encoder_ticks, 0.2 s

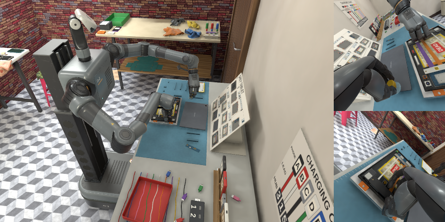R joints 56 40 -69 112 75 -60 -20, 447 55 27, 3 -10 -99, -12 99 -10, 13, tips 18 26 108, 26 67 109, 6 44 75, -13 40 67. L joints 42 65 -39 91 104 -67 -48, 591 259 81, -3 -3 -100, -32 95 -2, 14, tips 17 -29 124, 25 -60 126, 6 -59 125, -14 -43 56. Torso joints 620. Base. Camera 603 -931 950, -11 75 -65, 99 14 -1
2684,2502,1266,3322,2900,1367,1818,13,18,26,108,26,67,109,6,44,75,-13,40,67,2525,2792,1605,3086,3236,1284,1498,14,17,-29,124,25,-60,126,6,-59,125,-14,-43,56,620,0,0,2048

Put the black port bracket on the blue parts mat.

2681,2505,1265,3323,2899,1369,1816,13,17,27,108,26,66,110,6,44,75,-13,40,67,2525,2792,1605,3085,3236,1284,1498,0,22,-63,110,23,-37,116,6,-44,117,-14,-43,56,620,0,0,2048
